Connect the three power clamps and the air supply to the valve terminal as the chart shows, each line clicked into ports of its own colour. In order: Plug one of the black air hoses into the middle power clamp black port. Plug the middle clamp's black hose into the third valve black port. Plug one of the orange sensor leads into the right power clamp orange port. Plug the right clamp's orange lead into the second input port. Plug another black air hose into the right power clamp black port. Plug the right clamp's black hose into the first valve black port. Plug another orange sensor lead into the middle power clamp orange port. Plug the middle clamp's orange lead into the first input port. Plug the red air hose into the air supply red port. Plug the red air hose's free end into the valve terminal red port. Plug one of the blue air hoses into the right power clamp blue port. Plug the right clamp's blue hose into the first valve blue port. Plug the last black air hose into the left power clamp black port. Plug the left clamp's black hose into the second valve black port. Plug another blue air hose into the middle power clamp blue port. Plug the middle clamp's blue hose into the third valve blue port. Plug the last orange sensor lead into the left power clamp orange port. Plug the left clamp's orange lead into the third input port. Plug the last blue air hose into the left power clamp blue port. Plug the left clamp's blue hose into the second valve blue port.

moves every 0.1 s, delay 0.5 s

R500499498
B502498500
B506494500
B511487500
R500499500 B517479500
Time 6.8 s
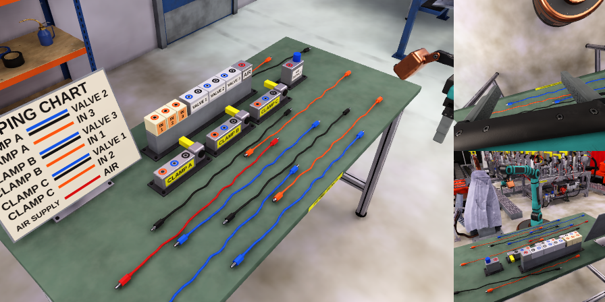C542 R628647434500600500428500430110

B524472500
B530466500
B534460501
B538455501
B542451500
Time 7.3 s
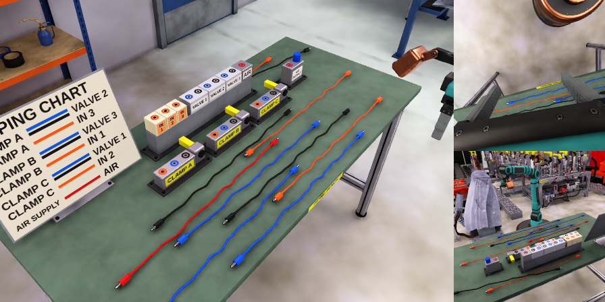C542 R629647440500600500428500430110

B545448500
B547445500
B549443501
B550442501
B550442501
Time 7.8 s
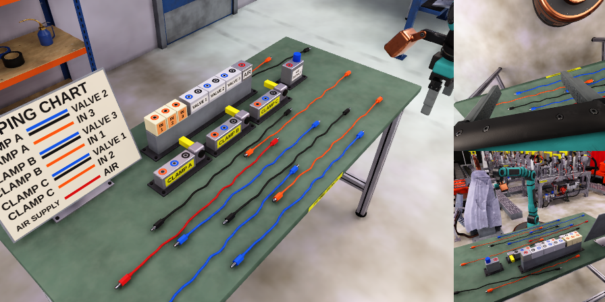C542 R631647466500600500428500430110

B549443500
B548444500
B545447500
B542451500
B538456500
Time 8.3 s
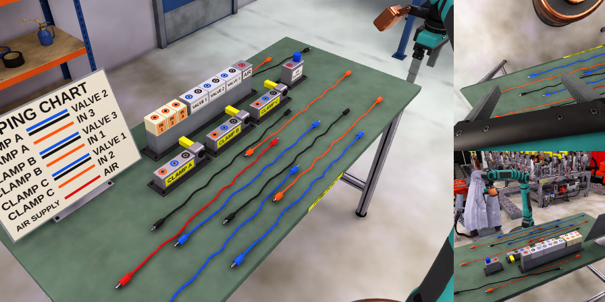C542 R634647504500600500429500430110

B534460501
B529466501
B524472500
B518479500
B512486500
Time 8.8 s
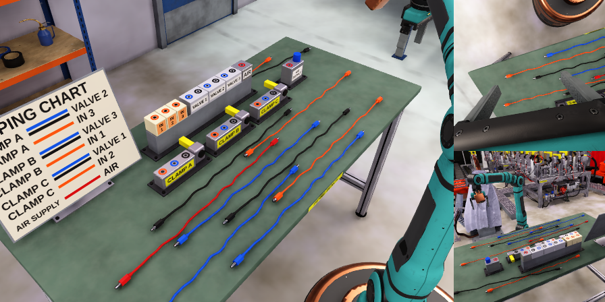C542 R637647537500600500429500430110

B506493500
hold
hold
hold
hold
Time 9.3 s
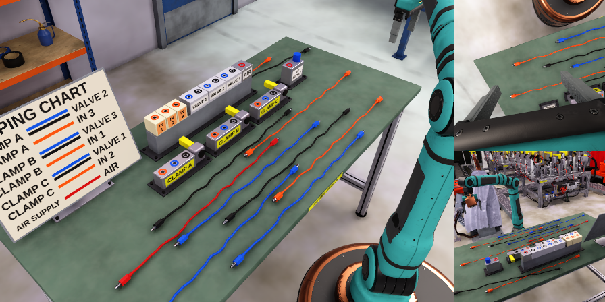C542 R638647555500600500429500430110

R493501499500502500500
R483503499499504499500
R466507500498508498500
R450511502497512498500
R439514503497515497500
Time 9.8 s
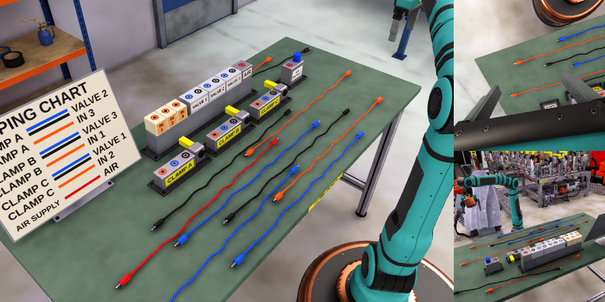C542 R638647555500600500429500430110

R432515502497516497500
R430514502496517498500
R428513502496517498500
R428512503496517499500
R427512503496517499500
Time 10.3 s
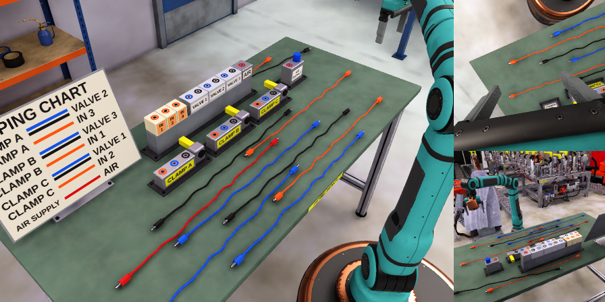C542 R625651556502600497421500439110

R427512502496517499500
R427511502495517499500
R428511502495517499500
R428511503495517499500
R427512503495517500500
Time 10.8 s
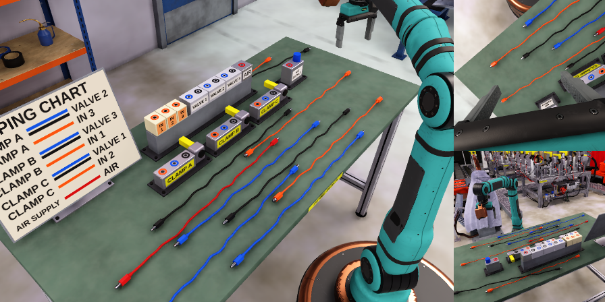C542 R596657558505599490409500459110

R427512503495517500500
R427512503495518500500
R427512503495518500500
R426512503495518501500
R426512503495517501500
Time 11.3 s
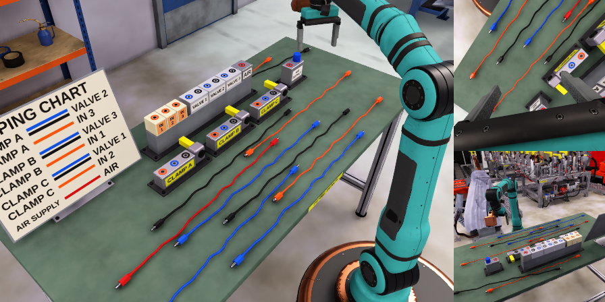C542 R567662559504598483402501482110

R426512503495517502500
R427512503495517502500
R427512503495518502500
R426512503495518502460
R426512503495518502500
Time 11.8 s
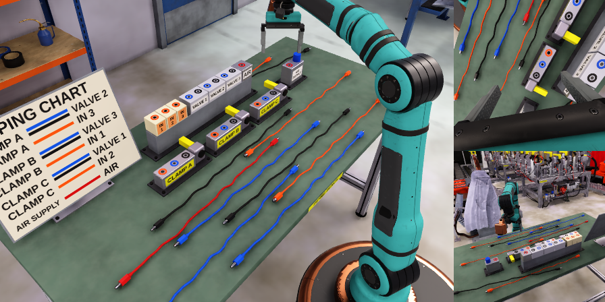C542 R537667561499597476400501507110

R426512503495518503500
R427514503495518503500
R428517504495518503500
R430524503495518503500
R434531503496518504500
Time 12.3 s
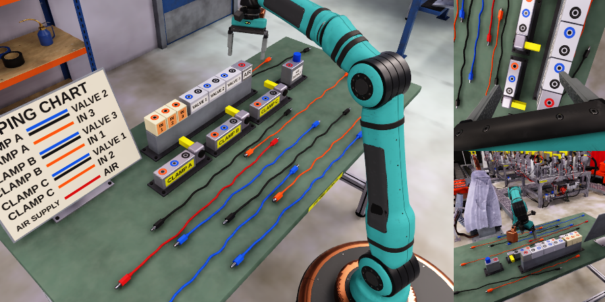C542 R508672563491595470405501531082

R440540503496518504500
R447547503496517504500
R457550502497515503500
R467549502498512503500
R478538501499509502500
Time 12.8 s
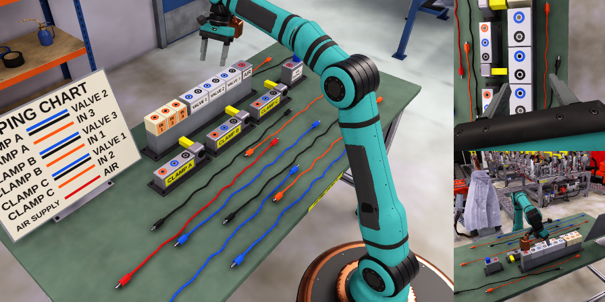C542 R479681564480593468415501553070

R487528501
R493515500500503501500
R498506500500501501500
hold
hold
